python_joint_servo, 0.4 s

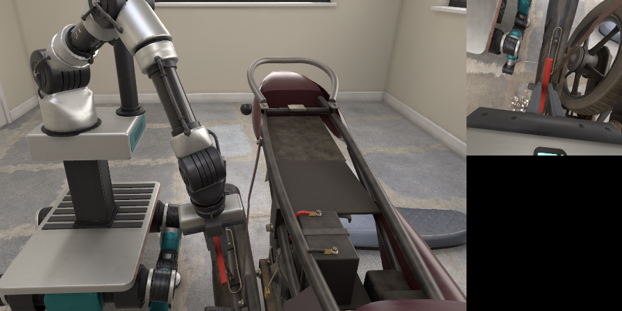R joints -47 56 -3 91 -153 -43 -163, 325 409 578, -27 10 -96, -11 98 14, 14. Torso joints 10. Camera 988 416 1145, -90 3 -43, 4 100 0
arm.servo_j([-0.823, 0.975, -0.049, 1.596, -2.679, -0.750, -2.849])
arm.gripper.move(0.014)
torso.move(0.010)

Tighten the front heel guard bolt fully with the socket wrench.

arm.servo_j([-0.924, 0.963, -0.158, 1.621, -2.538, -0.776, -2.403])
arm.gripper.move(0.000)
